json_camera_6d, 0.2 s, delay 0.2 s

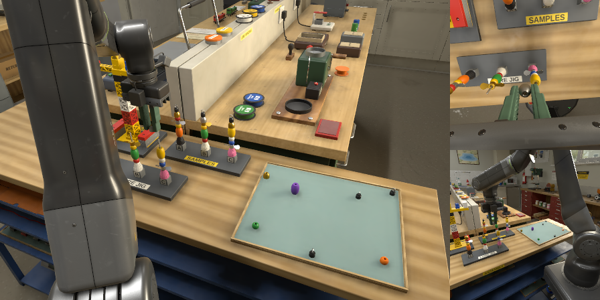R -190 -64 841, 3 82 57, 92 21 -34, 18. Base. Camera 624, -3 -82 -58
{"arm": {"position": [-0.190, -0.064, 0.841], "rotation": [0.394, -0.538, 0.746, 0.919, 0.206, -0.337], "gripper": 0.018}, "base": [0.000, 0.000, 0.000]}

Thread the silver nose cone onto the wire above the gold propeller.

{"arm": {"position": [-0.257, -0.072, 0.856], "rotation": [0.393, -0.536, 0.747, 0.919, 0.210, -0.333], "gripper": 0.012}, "base": [0.000, 0.000, 0.000]}
